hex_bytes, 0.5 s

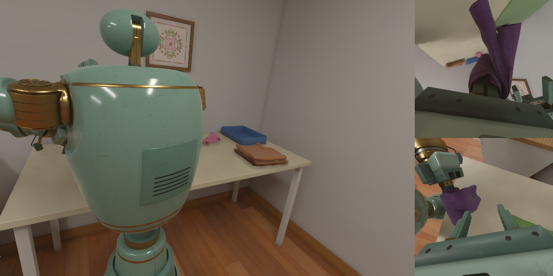R -557 254 921, -18 93 -33, -88 0 47, 60. L -495 320 850, 44 37 82, -61 -54 57, 4. Base. Camera 564, 3 31 95, 99 -11 0

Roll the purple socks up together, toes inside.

8008008008008008007558217E88107EC7E4BAEFFF800800800
